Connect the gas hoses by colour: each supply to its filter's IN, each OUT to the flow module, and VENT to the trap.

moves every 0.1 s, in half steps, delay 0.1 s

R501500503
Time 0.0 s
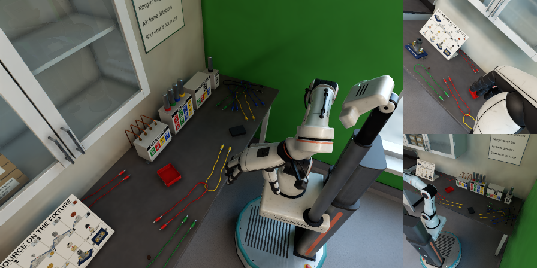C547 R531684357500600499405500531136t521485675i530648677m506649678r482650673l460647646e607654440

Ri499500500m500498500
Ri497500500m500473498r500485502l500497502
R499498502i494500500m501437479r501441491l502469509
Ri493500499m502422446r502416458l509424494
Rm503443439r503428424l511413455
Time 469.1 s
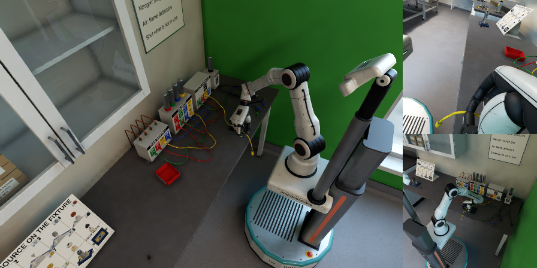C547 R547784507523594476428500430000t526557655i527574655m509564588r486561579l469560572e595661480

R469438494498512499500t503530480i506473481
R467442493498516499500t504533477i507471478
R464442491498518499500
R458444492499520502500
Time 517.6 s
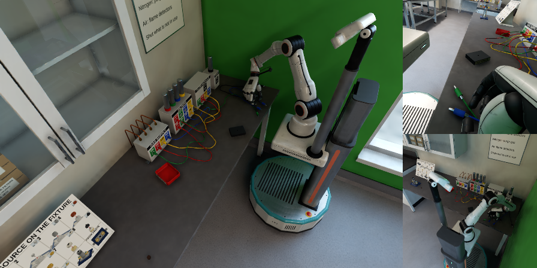C547 R580792590530592473433500426009t524545655i525589657m509562606r486558594l470556584e613670564

hold
hold
R507506483
R511518469
R511528469501500503500
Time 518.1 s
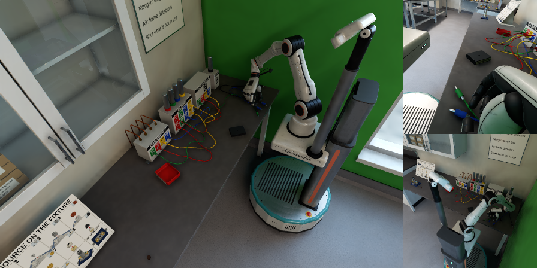C547 R581795587530591473433500426009t524545655i525589657m509562606r486558594l470556584e613669563

R507534479
R505536487
R500530496
R501516498
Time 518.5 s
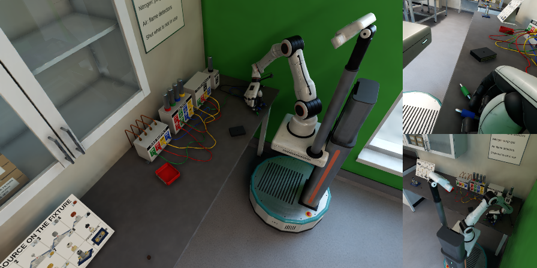C547 R582802584529592473433500426008t524545655i525588657m509562606r486558594l470556584e612671565

hold
hold
Rt500504500i500495500
hold
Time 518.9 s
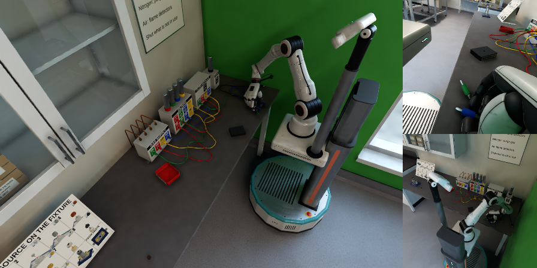C547 R582802584529592473433499426008t525545654i525588656m509562606r486558594l470556584e612671565

hold
Rt499503500i500495500
hold
Rt499503500i500495500
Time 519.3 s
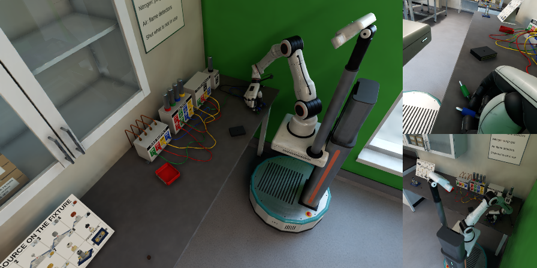C547 R582802584529592473433499426002t525549654i525584657m509561606r486558594l470556584e612671565

Rt499498500i500499500
R503502499t501511495i502488494m500500497r500500498l500500499
Rt503524487i505476485m500499495r500500496l500500496
Rt505533481i507469479l501500496
